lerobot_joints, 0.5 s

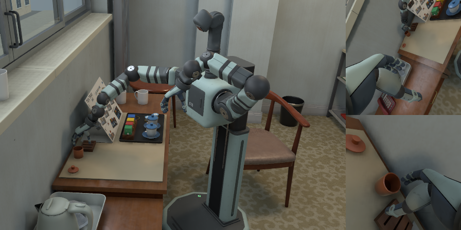R joints 90 50 59 75 33 17 -50, 603 -379 702, -1 0 -100, 96 -26 -1, 68, tips 13 -1 105, 20 80 106, 6 80 106, -8 34 55. L joints 157 53 74 127 67 -42 -51, 334 157 1075, -12 13 -98, -64 75 18, 70, tips 13 2 105, 17 -81 105, 3 -81 105, -11 -81 102. Torso joints 630. Base. Camera 1013 1326 1678, -45 -79 -42, -88 48 4
{"right_j1.pos": 90.3, "right_j2.pos": 49.6, "right_j3.pos": 59.5, "right_j4.pos": 74.9, "right_j5.pos": 33.4, "right_j6.pos": 17.3, "right_j7.pos": -49.9, "right_grip.pos": 84, "right_thumb_x.pos": 12.6, "right_thumb_y.pos": -0.9, "right_thumb_z.pos": 104.7, "right_index_x.pos": 20.0, "right_index_y.pos": 79.7, "right_index_z.pos": 105.7, "right_middle_x.pos": 5.8, "right_middle_y.pos": 79.8, "right_middle_z.pos": 105.7, "right_ring_x.pos": -8.2, "right_ring_y.pos": 33.9, "right_ring_z.pos": 55.0, "left_j1.pos": 157.5, "left_j2.pos": 52.7, "left_j3.pos": 73.9, "left_j4.pos": 126.6, "left_j5.pos": 67.5, "left_j6.pos": -42.0, "left_j7.pos": -51.2, "left_grip.pos": 87, "left_thumb_x.pos": 12.5, "left_thumb_y.pos": 2.2, "left_thumb_z.pos": 104.7, "left_index_x.pos": 17.2, "left_index_y.pos": -80.9, "left_index_z.pos": 105.2, "left_middle_x.pos": 3.5, "left_middle_y.pos": -80.6, "left_middle_z.pos": 105.4, "left_ring_x.pos": -10.6, "left_ring_y.pos": -81.1, "left_ring_z.pos": 102.0, "t1.pos": 629.9, "forward.pos": 0.0, "left.pos": 0.0, "turn_left.pos": 0.0}

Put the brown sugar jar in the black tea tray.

{"right_j1.pos": 89.2, "right_j2.pos": 44.1, "right_j3.pos": 59.2, "right_j4.pos": 65.7, "right_j5.pos": 32.6, "right_j6.pos": 12.5, "right_j7.pos": -51.2, "right_grip.pos": 84, "right_thumb_x.pos": 12.8, "right_thumb_y.pos": -0.5, "right_thumb_z.pos": 104.7, "right_index_x.pos": 20.0, "right_index_y.pos": 79.9, "right_index_z.pos": 105.7, "right_middle_x.pos": 5.8, "right_middle_y.pos": 80.0, "right_middle_z.pos": 105.7, "right_ring_x.pos": -8.2, "right_ring_y.pos": 33.8, "right_ring_z.pos": 55.1, "left_j1.pos": 157.5, "left_j2.pos": 52.8, "left_j3.pos": 73.9, "left_j4.pos": 126.7, "left_j5.pos": 67.5, "left_j6.pos": -42.1, "left_j7.pos": -51.1, "left_grip.pos": 88, "left_thumb_x.pos": 12.3, "left_thumb_y.pos": 2.9, "left_thumb_z.pos": 104.5, "left_index_x.pos": 17.1, "left_index_y.pos": -80.9, "left_index_z.pos": 104.9, "left_middle_x.pos": 3.5, "left_middle_y.pos": -80.5, "left_middle_z.pos": 105.4, "left_ring_x.pos": -10.4, "left_ring_y.pos": -81.0, "left_ring_z.pos": 102.1, "t1.pos": 629.8, "forward.pos": 0.1, "left.pos": 0.0, "turn_left.pos": 0.0}
